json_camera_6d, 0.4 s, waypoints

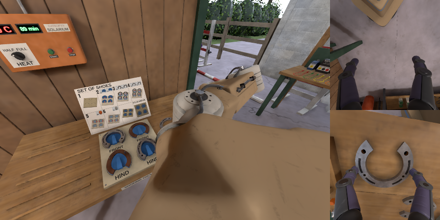R 213 135 793, -1 78 63, -84 33 -42, 120, tips 0 -70 147, 0 66 147. L -362 602 82, 0 78 63, 41 57 -71, 126, tips 0 74 147, 0 -73 147. Base. Head -75 39. Camera 618, 0 -78 -63
{"right": {"position": [0.213, 0.135, 0.793], "rotation": [0.539, 0.530, -0.654, -0.842, 0.332, -0.425], "gripper": 0.120, "thumb": [0.000, -0.070, 0.147], "index": [0.000, 0.066, 0.147]}, "left": {"position": [-0.362, 0.602, 0.082], "rotation": [0.911, -0.255, 0.325, 0.413, 0.572, -0.709], "gripper": 0.126, "thumb": [0.000, 0.074, 0.147], "index": [0.000, -0.073, 0.147]}, "base": [0.000, 0.000, 0.000], "head": [-1.310, 0.678]}

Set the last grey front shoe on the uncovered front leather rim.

{"right": {"position": [0.212, 0.122, 0.783], "rotation": [0.532, 0.532, -0.659, -0.847, 0.334, -0.414], "gripper": 0.105, "thumb": [0.000, -0.046, 0.151], "index": [0.000, 0.030, 0.149]}, "left": {"position": [-0.362, 0.602, 0.083], "rotation": [0.915, -0.249, 0.319, 0.404, 0.575, -0.711], "gripper": 0.126, "thumb": [0.000, 0.074, 0.147], "index": [0.000, -0.073, 0.147]}, "base": [0.000, 0.000, 0.000], "head": [-1.308, 0.678]}
